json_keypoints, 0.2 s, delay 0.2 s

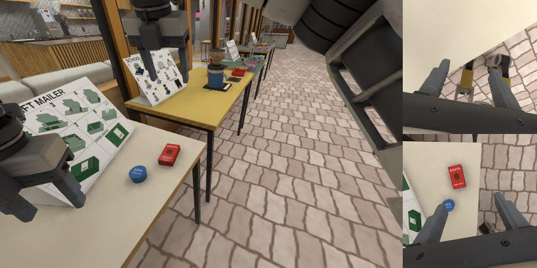R 506 -69 347, 23 -13 -97, -48 -88 0, 72. L 319 163 212, 0 0 -100, 1 -100 0, 60. Base. Head -18 37. Camera 123 -27 453, 76 -25 -60, -31 -95 0
{"right": {"points": [478.7, -54.1, 462.9, 528.1, -29.4, 347.0, 483.9, -109.6, 347.2]}, "left": {"points": [319.2, 162.4, 331.8, 319.1, 122.9, 211.7, 318.6, 202.6, 211.9]}, "base": [0.0, 0.0, 0.000], "head": [-0.314, 0.642]}

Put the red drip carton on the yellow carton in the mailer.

{"right": {"points": [496.7, -33.9, 375.7, 547.5, -6.5, 259.8, 500.4, -92.0, 260.0]}, "head": [-0.313, 0.642]}
